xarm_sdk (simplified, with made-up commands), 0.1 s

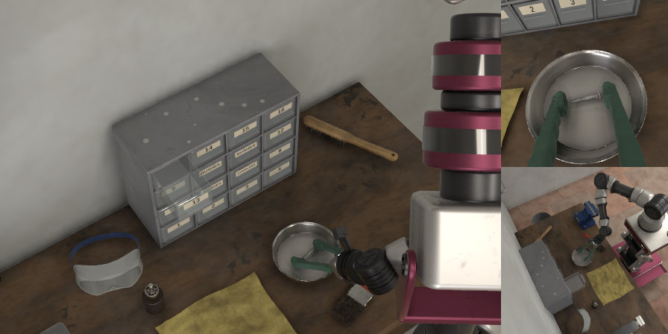R 511 -88 33, 75 9 -66, 12 -99 0, 54. Camera -264 580 1702, 51 -33 -80, -56 -83 -1
arm.set_servo_cartesian([510.9, -87.7, 32.8, 179.7, -48.7, 7.1])
arm.set_gripper_position(478)

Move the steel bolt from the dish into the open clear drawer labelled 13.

arm.set_servo_cartesian([510.4, -87.7, 31.1, 179.7, -48.6, 7.1])
